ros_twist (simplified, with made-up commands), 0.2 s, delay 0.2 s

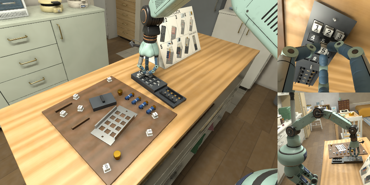R 573 -221 64, 0 0 -100, -22 -98 0, 15, tips 0 -15 146, 13 8 146, -14 8 146. Base. Camera 148 299 467, 52 -57 -63, -72 -70 4

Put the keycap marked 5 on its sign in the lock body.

twist: {linear: {x: 0.000, y: 0.002, z: -0.008}, angular: {x: 0.00, y: 0.00, z: 0.00}}
gripper: {position: 0.001}
thumb: {thumb_x: 0.000, thumb_y: 0.000, thumb_z: 0.000}
index: {index_x: 0.000, index_y: 0.000, index_z: 0.000}
middle: {middle_x: 0.000, middle_y: 0.000, middle_z: 0.000}
cmd_vel: {linear: {x: 0.000, y: 0.000}, angular: {z: 0.00}}
